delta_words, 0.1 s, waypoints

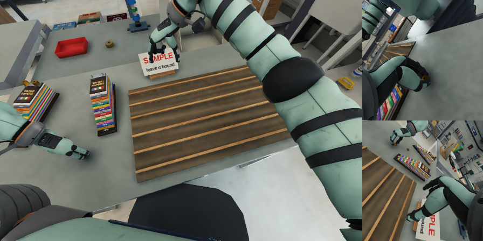R -63 272 381, 0 100 0, -100 0 -1, 50, tips 13 -3 104, 12 82 105, 5 36 62. L -340 411 108, 0 100 0, -98 0 21, 9, tips 14 -29 103, 19 -50 104, 5 -51 105. Base. Head 9 49. Camera 424, -3 87 49, 100 3 0

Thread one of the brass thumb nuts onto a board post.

R left 1 away 1 cw 1 close 1t499501500i500500500m500501499 L right 0 close 9t500488496i500507498m500508497 B500500499 E498500
